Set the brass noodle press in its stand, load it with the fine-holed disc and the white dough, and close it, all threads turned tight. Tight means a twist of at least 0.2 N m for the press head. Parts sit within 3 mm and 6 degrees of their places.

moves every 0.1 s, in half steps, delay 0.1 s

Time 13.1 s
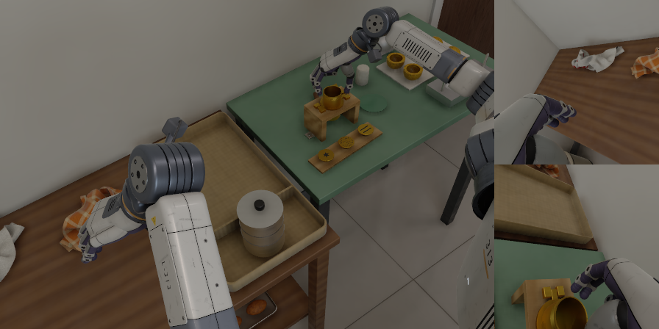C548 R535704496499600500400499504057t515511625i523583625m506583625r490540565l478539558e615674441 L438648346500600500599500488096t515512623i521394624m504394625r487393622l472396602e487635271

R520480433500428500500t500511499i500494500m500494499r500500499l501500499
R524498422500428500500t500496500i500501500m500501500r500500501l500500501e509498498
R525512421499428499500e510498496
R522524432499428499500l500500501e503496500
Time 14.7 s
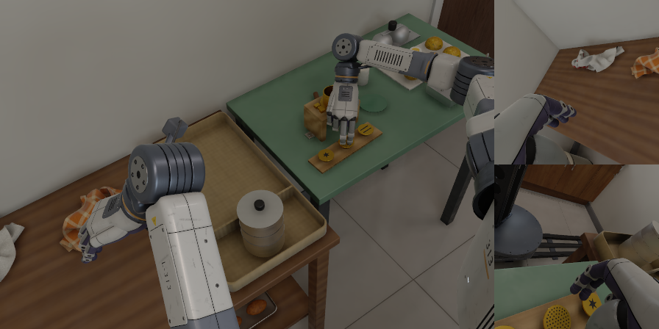C548 R543724473500600499479499402054t515513625i523581625m506581625r490541566l478539559e605667448 L438648346500600500599500488096t515512623i521394624m504394625r487393622l472396602e487635271

R500548500
R500542500
R500526500
R499510499
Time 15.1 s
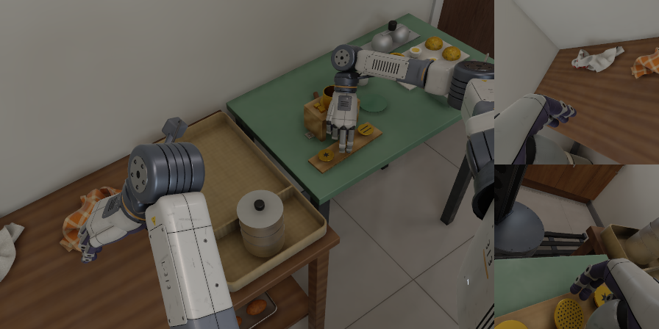C548 R543732473500600499479499402054t515513625i523581625m506581625r490541566l478539559e604669448 L438648346500600500599500488096t515512623i521394624m504394625r487393622l472396602e487635271

hold
R500500500t500501500
Rt500508500i500497500m500497500
Rt500502500
Rt500509499i500496500m500496500r500500499l501500499
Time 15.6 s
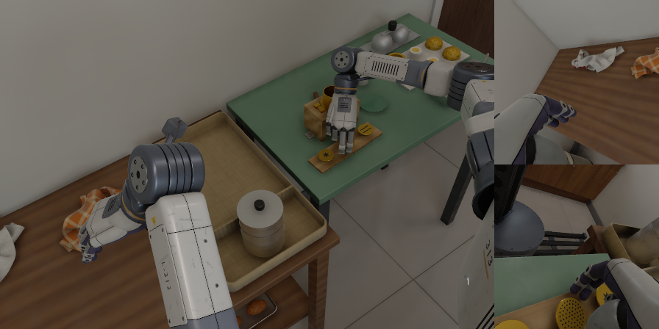C548 R543733473500600499479499402051t515515625i523581625m506581625r490541566l478539559e603670447 L438648346500600500599500488096t515512623i521394624m504394625r487393622l472396602e487635271

Rt500498500i500499500m500499500r500500501l501500500
hold
Rr500500501
hold
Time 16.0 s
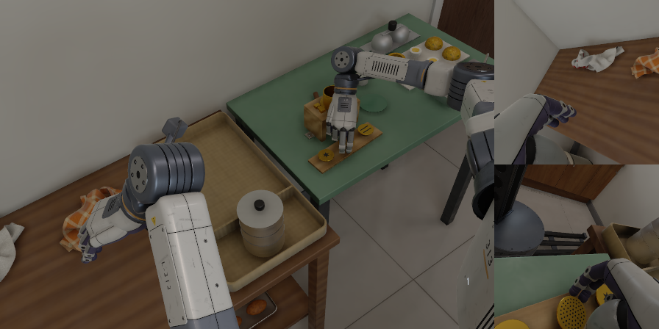C548 R543733473500600499479499402047t515516625i523578625m506578625r490541566l479539559e603670447 L438648346500600500599500488096t515512623i521394624m504394625r487393622l472396602e487635271

hold
R500500497
R499500496t500507500i500494500m500494500
Rt500503500i500499500m500499500
Rt500507499i500497500m500497500r500500498l500500498
Rt500500499i500495500m500495500r500499500l500500501
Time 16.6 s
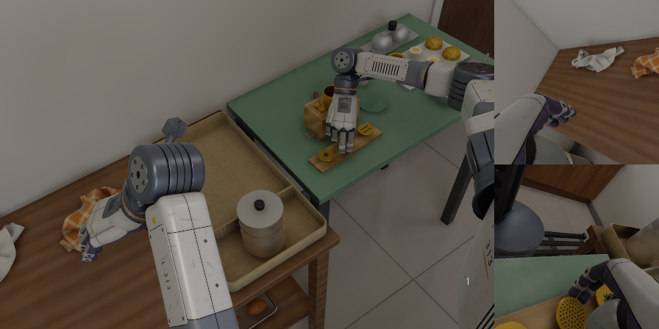C548 R542733472500600499479499402041t515519625i523575626m506575625r490541566l479539559e604670447 L438648346500600500599500488096t515512623i521394624m504394625r487393622l472396602e487635271

Rm500495500l500500501
Rt500503500i500499500m500500499l500500501
Rt501509499i500500499m500501499r500501498l500500498
Rr500500497l501500497
